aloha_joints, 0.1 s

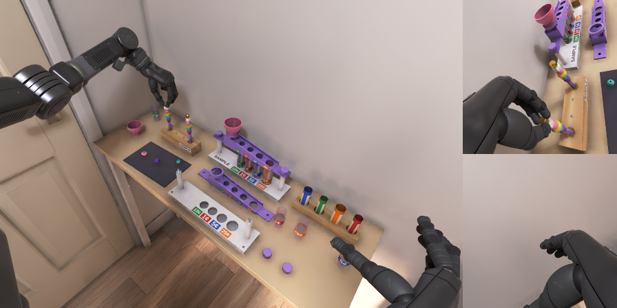R joints 0 32 4 131 -147 41 -105, 470 -214 336, 58 76 -29, 81 -53 24, 96, tips 15 -12 123, 21 106 124, 4 106 125, -13 107 122, -28 104 102. L joints 52 49 -15 40 76 -84 -73, 522 534 162, 0 0 -100, -71 70 0, 3, tips 15 -38 124, 24 -56 125, 5 -56 125, -10 -41 57, -22 -41 52. Torso joints 388. Base. Camera 189 -222 659, 47 56 -68, 77 -64 2
[0.900, 0.847, -0.268, 0.695, 1.334, -1.458, -1.271, 0.04, 0.015, -0.038, 0.124, 0.024, -0.056, 0.125, 0.005, -0.056, 0.125, -0.010, -0.041, 0.057, -0.022, -0.041, 0.052, 0.001, 0.556, 0.061, 2.281, -2.574, 0.707, -1.836, 1.00, 0.015, -0.012, 0.123, 0.021, 0.106, 0.124, 0.004, 0.106, 0.125, -0.013, 0.107, 0.122, -0.028, 0.104, 0.102, 0.388, 0.000, 0.000, 0.000]

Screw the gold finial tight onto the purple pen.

[0.858, 0.858, -0.251, 0.752, 1.334, -1.429, -1.199, 0.05, 0.015, -0.037, 0.124, 0.023, -0.057, 0.125, 0.005, -0.057, 0.125, -0.010, -0.041, 0.057, -0.021, -0.040, 0.053, 0.001, 0.556, 0.061, 2.281, -2.574, 0.707, -1.836, 1.00, 0.015, -0.012, 0.123, 0.021, 0.106, 0.124, 0.004, 0.106, 0.125, -0.013, 0.107, 0.122, -0.028, 0.104, 0.102, 0.388, 0.000, 0.000, 0.000]
